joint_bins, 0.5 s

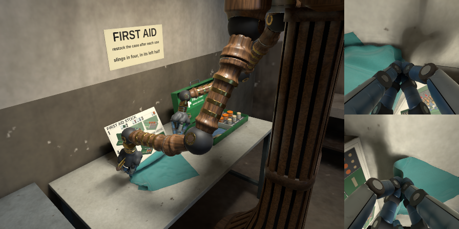R joints 42 41 -101 85 53 -62 -85, 593 0 908, 2 36 -93, -68 69 25, 2, tips 0 -9 180, 8 3 183, -2 12 184, -11 -2 184. L joints -98 -30 87 81 38 -64 -119, 637 401 868, 27 -13 -95, 53 85 3, 0, tips 0 10 180, 10 1 184, 1 -10 184, -9 0 183. Torso joints 649. Base. Camera -231 1122 1678, 56 -73 -40, -81 -59 -5

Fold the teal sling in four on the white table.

128 128 128 128 128 128 128 0 128 128 128 128 128 128 128 128 128 128 128 128 128 128 128 128 128 128 128 60 128 151 133 160 128 134 128 96 134 96 128 135 128 128 128 128
